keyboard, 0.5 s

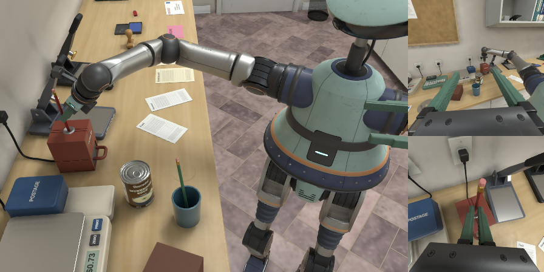R -402 649 753, -61 76 24, 36 0 93, 8. L 315 417 472, -97 7 23, 22 -5 97, 80. Camera 847, 0 69 72, 100 0 0

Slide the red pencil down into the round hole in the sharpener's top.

R> f13 x8
